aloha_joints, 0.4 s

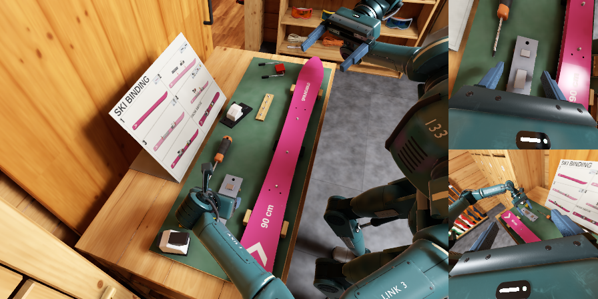R joints 61 41 -12 139 -93 84 27, 355 -96 354, 50 78 -38, 83 -56 -4, 110. L joints 78 51 -83 81 -61 68 -68, 527 191 61, 0 -63 -77, -100 0 0, 78. Torso joints 360. Base. Camera 338 536 745, 28 -57 -77, -93 -36 -7
[1.360, 0.884, -1.449, 1.417, -1.071, 1.193, -1.184, 0.71, 1.064, 0.722, -0.203, 2.429, -1.631, 1.460, 0.474, 1.00, 0.360, 0.000, 0.000, 0.000]

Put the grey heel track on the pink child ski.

[1.322, 0.864, -1.456, 1.404, -1.083, 1.161, -1.207, 0.71, 1.064, 0.721, -0.203, 2.430, -1.631, 1.460, 0.474, 1.00, 0.360, 0.000, 0.000, 0.000]
